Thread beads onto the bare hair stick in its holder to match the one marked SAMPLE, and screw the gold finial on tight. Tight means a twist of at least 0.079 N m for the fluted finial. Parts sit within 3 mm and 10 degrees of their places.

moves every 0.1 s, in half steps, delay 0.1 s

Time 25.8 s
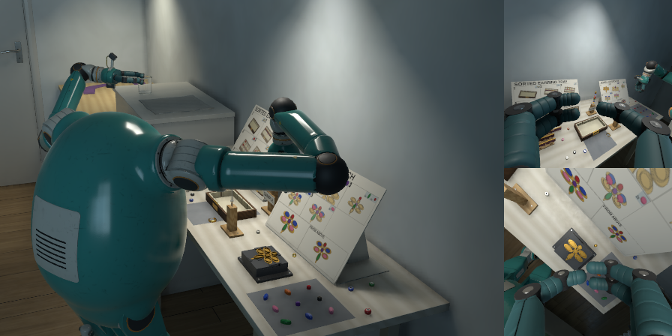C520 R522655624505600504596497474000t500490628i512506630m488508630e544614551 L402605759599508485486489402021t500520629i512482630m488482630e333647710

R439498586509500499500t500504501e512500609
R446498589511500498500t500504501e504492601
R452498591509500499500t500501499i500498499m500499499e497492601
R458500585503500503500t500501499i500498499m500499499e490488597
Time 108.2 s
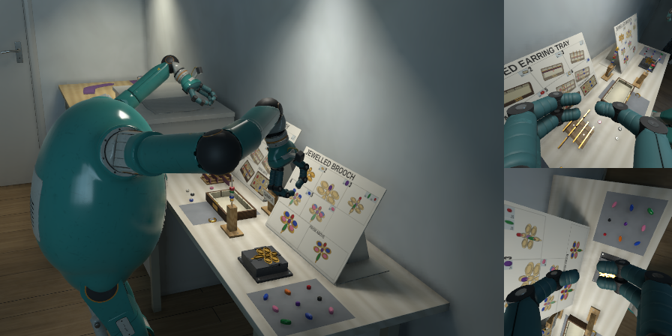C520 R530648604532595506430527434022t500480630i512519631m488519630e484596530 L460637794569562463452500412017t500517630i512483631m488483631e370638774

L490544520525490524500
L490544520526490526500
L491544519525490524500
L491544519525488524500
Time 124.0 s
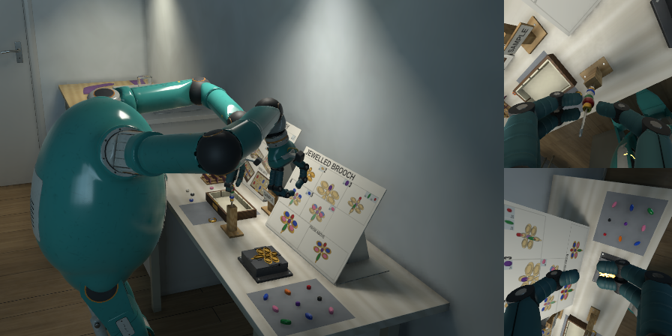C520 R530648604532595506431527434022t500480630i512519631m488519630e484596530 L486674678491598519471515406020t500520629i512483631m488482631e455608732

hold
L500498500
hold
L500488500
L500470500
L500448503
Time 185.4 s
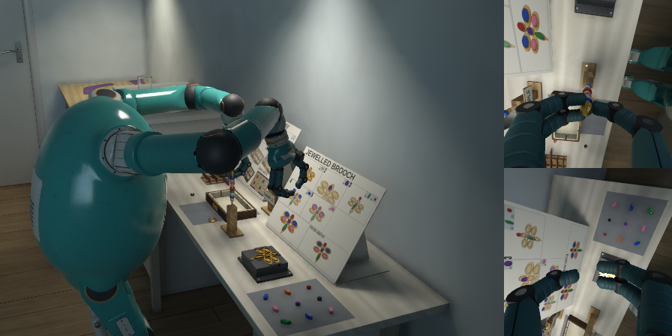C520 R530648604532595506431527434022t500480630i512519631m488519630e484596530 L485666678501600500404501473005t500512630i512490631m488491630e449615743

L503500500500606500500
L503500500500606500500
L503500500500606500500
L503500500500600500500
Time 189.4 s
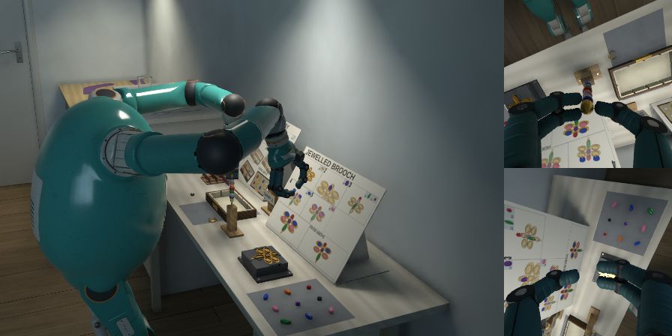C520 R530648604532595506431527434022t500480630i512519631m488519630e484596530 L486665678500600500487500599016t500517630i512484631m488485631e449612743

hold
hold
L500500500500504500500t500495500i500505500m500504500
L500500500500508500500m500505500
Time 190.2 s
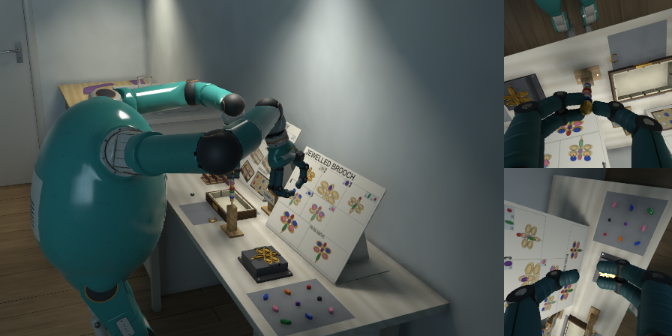C520 R530648604532595506431527434022t500480630i512519631m488519630e484596530 L486665678500600500493500600008t500514630i512488632m488490631e449612743

L502500499500560500500t500496498i500504498
L502500499500590500500t500495497
L502500499500604500500m500501499
L500500500500606500500t500496498i500504498m500502499
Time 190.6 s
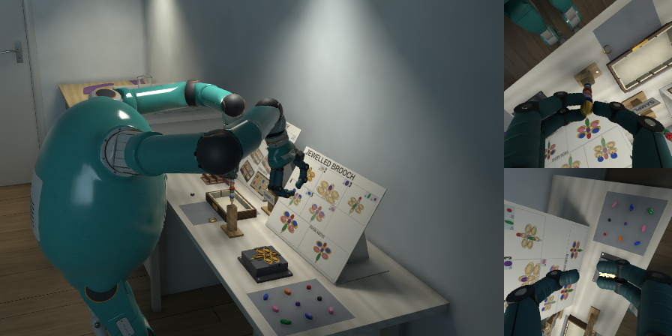C520 R530648604532595506431527434022t500480630i512519631m488519630e484596530 L486666678500600500543500590007t500513629i512489631m488490630e449613743

L500498500500606500500i500505498
L502498499499606498500t500496498m500503499
L502500499499606498500t500495498i500505498
L499500498500606500500
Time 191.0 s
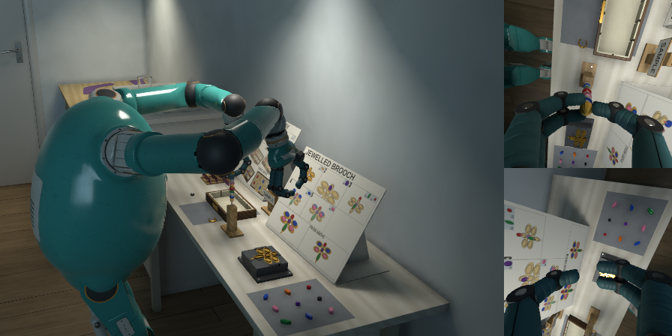C520 R530648604532595506431527434022t500480630i512519631m488519630e484596530 L486666678500600500591500541006t500513629i512489631m488491630e449613743

L499500498500606500500t500496498
L502500499500606500500
L500500500500606500500
L500500500500606500500
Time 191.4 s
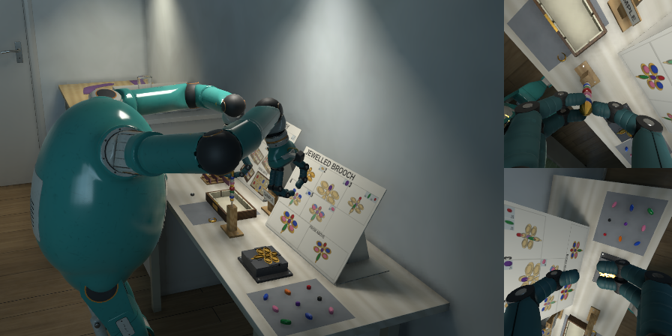C520 R530648604532595506431527434022t500480630i512519631m488519630e484596530 L486666678500600500589500455005t500512629i512489631m488491630e449614742

L500500500499608498500
L500500500499606498500
L500500500500606500500
L500500500500606500500
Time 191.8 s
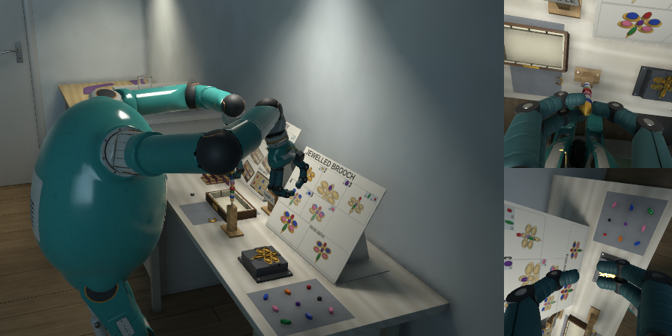C520 R530648604532595506431527434022t500480630i512519631m488519630e484596530 L486666678500600500539500408005t500512629i512489631m488491630e449615743

L501500502500606500500
L501500502500606500500t500495498i500505498m500504498
L501498502499606498500
L501498502497606500500
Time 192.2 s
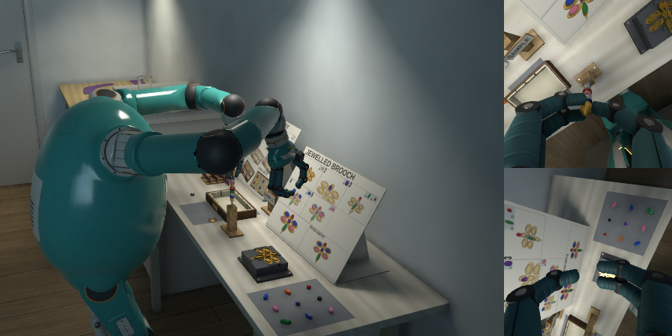C520 R530648604532595506431527434022t500480630i512519631m488519630e484596530 L485666678500600501461501408005t500512629i512490631m488491630e449615742

L503500500500606500500
L503500500500606500500
L501500502500608500500
L501500502500608500500
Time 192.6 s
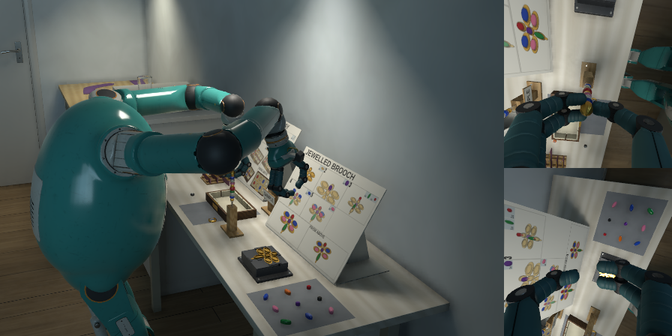C520 R530648604532595506431527434022t500480630i512519631m488519630e484596530 L485666678500600500404500473005t500513630i512490631m488492630e449616743

L503500500500606500500
L503500500500606500500
L501500502500606500500
L501500502500600500500
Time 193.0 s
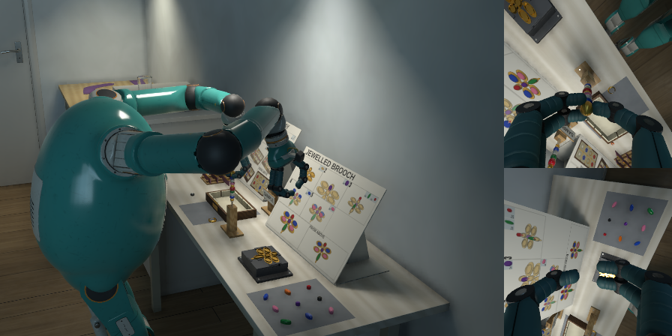C520 R530648604532595506431527434022t500480630i512519631m488519630e484596530 L486666678500600500414500551005t500513630i512490631m488492630e449616743

L500500500500562500500
L500500500500522500500
Lt500495497m500502499
Lt500496498i500504499m500501500
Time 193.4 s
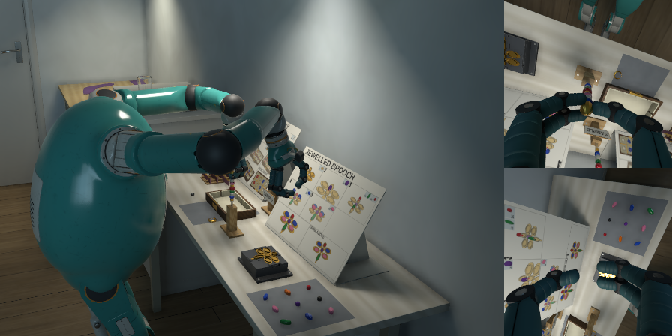C520 R530648604532595506431527434022t500480630i512519631m488519630e484596530 L486666678500600500439500579005t500512630i512490631m488492630e449616743

L500500500500498500500t500497498i500503499m500501499
L500500500500494500500t500499500i500501500m500501500
L500500500500482500500t500501500i500499500m500500499
L500500500500446500500t500502500i500498500m500498500
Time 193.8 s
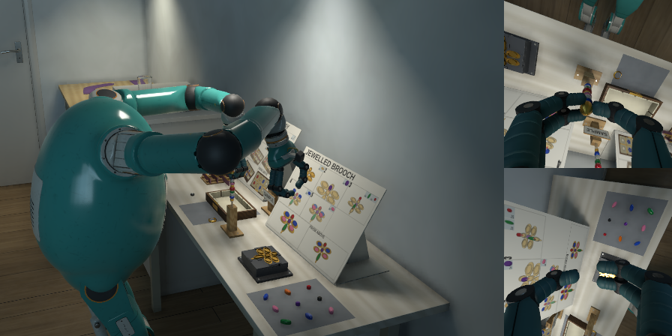C520 R530648604532595506431527434022t500480630i512519631m488519630e484596530 L486666678500600500436500577006t500513630i512489632m488491631e449616743

L500500500500410500500t500503499i500497499m500497499
L500500500500396500500t500504500i500496500m500496500
L500500500500392500500i500496500m500497500
L500500497500392500500t500501500i500497500m500496500
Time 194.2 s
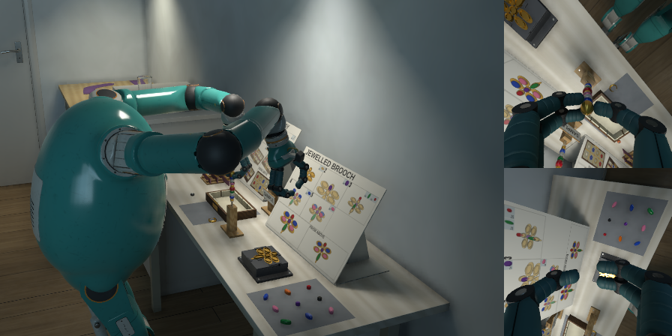C520 R530648604532595506431527434022t500480630i512519631m488519630e484596530 L486666678500600500405500532012t500516630i512486631m488488630e449616743

L500500497500390500500i500499499
L500500500500390500500m500498500
L500500500498392501500
L500500500498392501500
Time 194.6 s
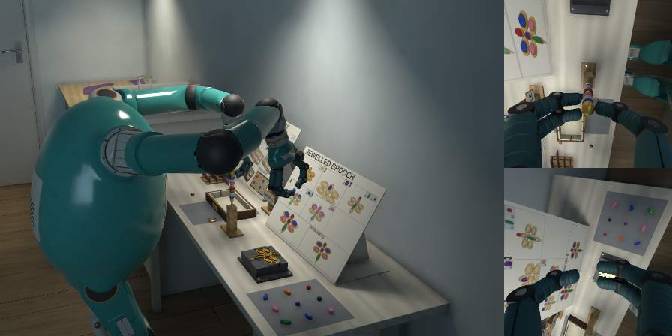C520 R530648604532595506431527434022t500480630i512519631m488519630e484596530 L486666678500600500412501452016t500517630i512484631m488485630e449616743

L502500499501392502500
L502500499501390502500
L502500499500390500500
L500500500500390500500
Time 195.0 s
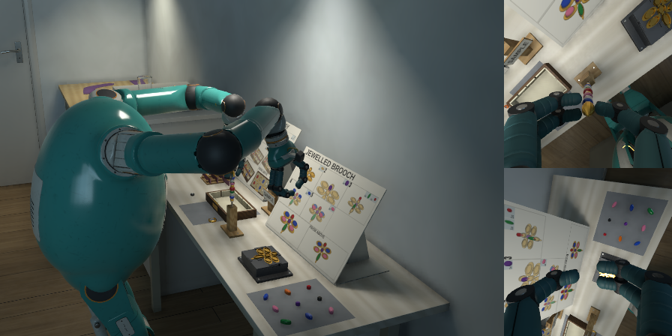C520 R530648604532595506431527434022t500480630i512519631m488519630e484596530 L486666678500600500485500401016t500517630i512484631m488485630e449615743

L500500500500392500500
L500500500501392502500
L501500502501390502500
L501500502500390500500
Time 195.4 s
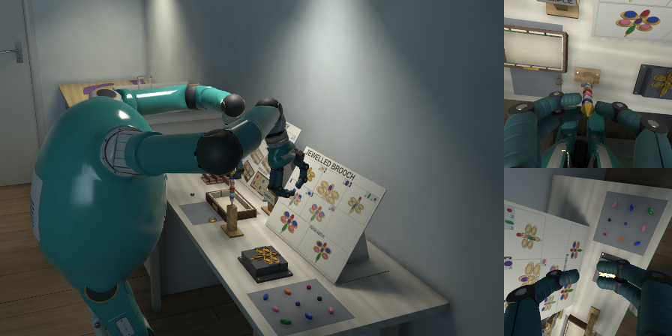C520 R530648604532595506431527434022t500480630i512519631m488519630e484596530 L486666678500600500562500422016t500517630i512484631m488485630e449615743

L501500502500390500500
L500500500501392502500
L500500500501392502500
L500500500500390500500
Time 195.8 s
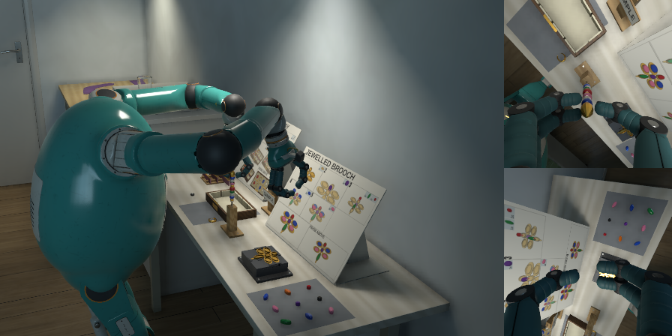C520 R530648604532595506431527434022t500480630i512519631m488519630e484596530 L486666678500600500600500492016t500517630i512484631m488485630e449614743

L498500501500390500500
L498500501501392502500
L500500500501392502500e500488500
L500500500500392500500
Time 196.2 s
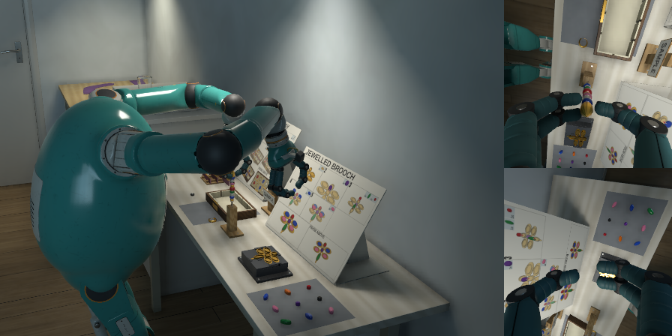C520 R530648604532595506431527434022t500480630i512519631m488519630e484596530 L486666678500600500580500560016t500517630i512484631m488485630e449614743

L500498500500390500500
L498500501500392500500
L498500501500398500500
L500500500500436500500
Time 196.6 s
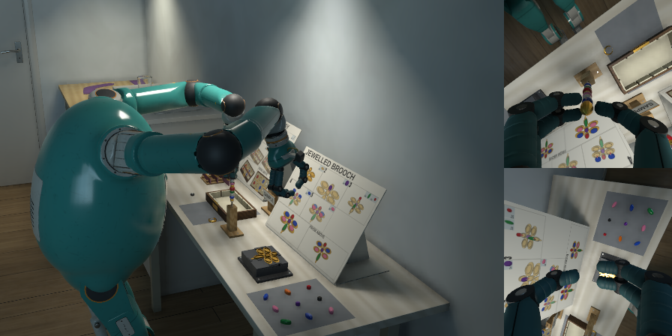C520 R530648604532595506431527434022t500480630i512519631m488519630e484596530 L486665678500600500511500599016t500517630i512484631m488485630e449612743

L500500500500478500500
hold
hold
L500500500500504500500t500495500i500505500m500505500
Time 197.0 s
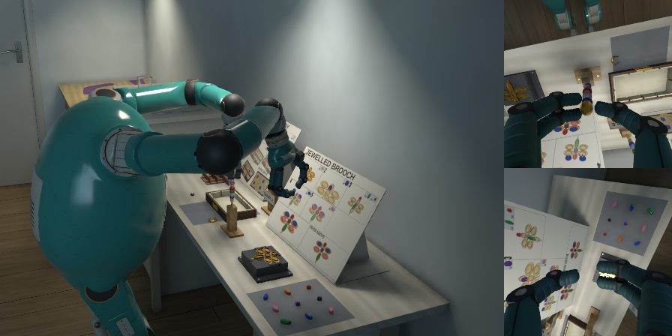C520 R530648604532595506431527434022t500480630i512519631m488519630e484596530 L486666678500600500483500599016t500517630i512484631m488485630e449612743

L500500500500508500500
L500500500500512500500t500495500i500505500m500505500
L500500500500514500500t500501500i500505500m500505500
L500500500500520500500t500500499i500501499m500500499
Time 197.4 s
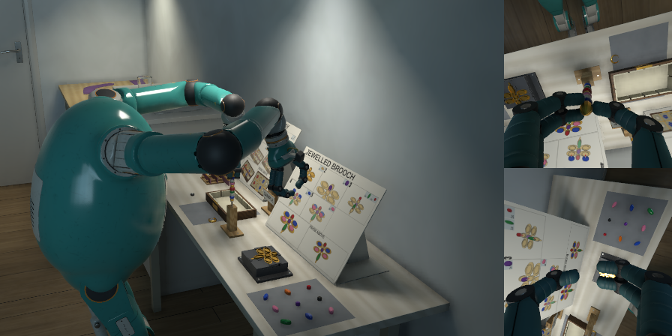C520 R530648604532595506431527434022t500480630i512519631m488519630e484596530 L486665678500600500490500599008t500513630i512488631m488489631e449612743

L500500500500530500500t500498498i500502499m500501499
L500500500500560500500t500494497i500502498m500502498
L503500500500590500500t500495497
L503500500500602500500t500495498i500504498m500504499
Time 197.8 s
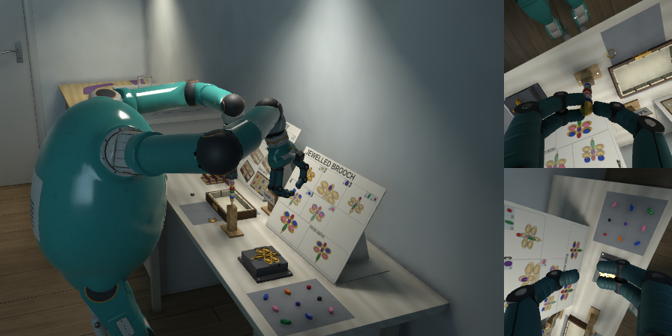C520 R530648604532595506431527434022t500480630i512519631m488519630e484596530 L486666678500600500525500597007t500513629i512489631m488490630e449612743

L502500499500606500500
L502500499500606500500
L500500500500606500500
L500500500499606498500i500505498m500504498
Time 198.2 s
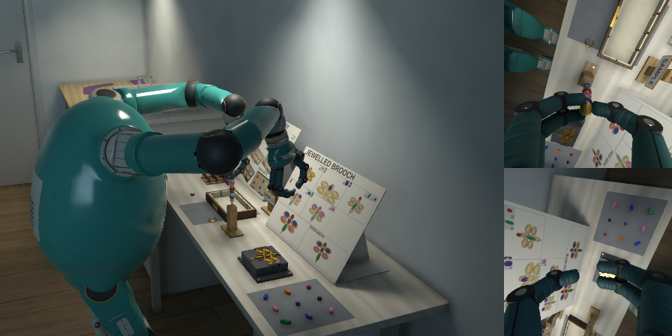C520 R530648604532595506431527434022t500480630i512519631m488519630e484596530 L486666678500600500586500551006t500512629i512489630m488490630e449613743

L500500497499608498500
L499500498500606500500
L500500500500606500500
L500500500500608500500
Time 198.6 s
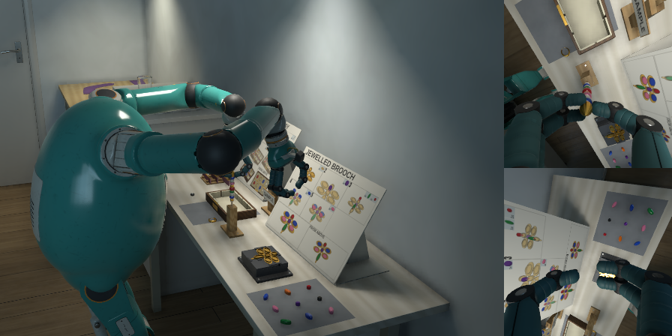C520 R530648604532595506431527434022t500480630i512519631m488519630e484596530 L486666678500600500596500473005t500512629i512490630m488490630e449614743

L500500500500606500500
L500500500499606498500
L500500500499606498500
L500500500500606500500
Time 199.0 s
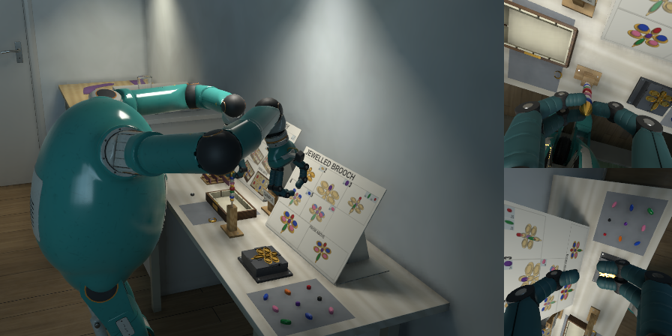C520 R530648604532595506431527434022t500480630i512519631m488519630e484596530 L486666678500600500547500412005t500512629i512490630m488490630e449615743

L500500500500606500500
L500500500500606500500
L501500502500606500500
L501500502499606498500
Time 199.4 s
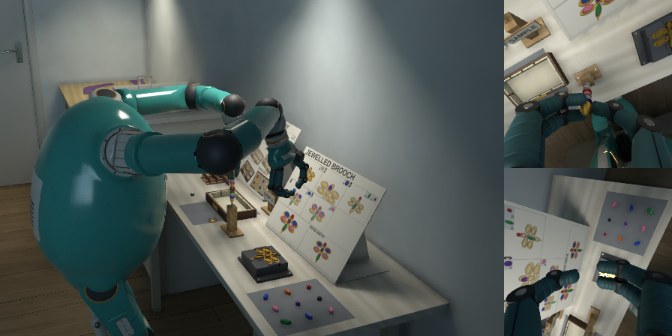C520 R530648604532595506431527434022t500480630i512519631m488519630e484596530 L486666678500600501470500405005t500512629i512490630m488491630e449615742

L501500502499606498500
L501500502500606500500
L501500502500606500500
L503500500500606500500
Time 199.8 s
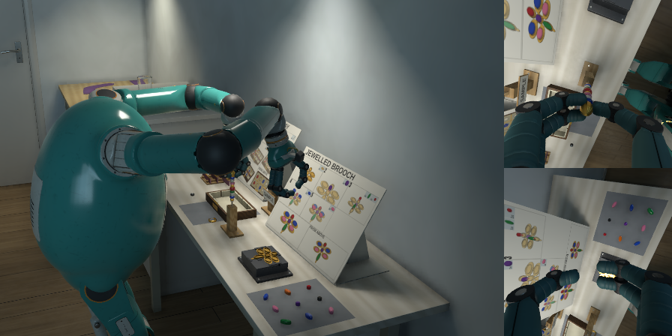C520 R530648604532595506431527434022t500480630i512519631m488519630e484596530 L485666678500600500416500446005t500513629i512490630m488491630e449615743

L501500502500606500500
L501500502500606500500
L501500502500606500500
L503500500500608500500
